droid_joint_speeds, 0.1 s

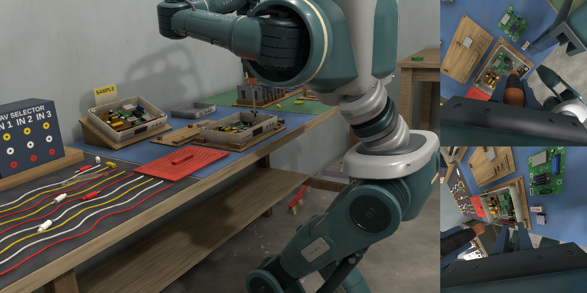R joints 92 79 -97 126 -60 57 -144, 345 -184 117, 0 67 -74, 0 -74 -67, 19. L joints 101 -2 -82 91 -78 97 30, 349 -99 191, -2 0 -100, -90 -43 2, 29. Torso joints 290. Base. Camera -393 971 376, 61 -73 -31, -78 -62 -8

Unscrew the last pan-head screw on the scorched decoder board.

[0.00, 0.00, 0.00, 0.00, 0.00, 0.00, 0.00, 0.83, -0.10, 0.01, 0.09, 0.03, -0.09, 0.09, -1.94, 1.00, 0.000, 0.000, 0.000, 0.00]
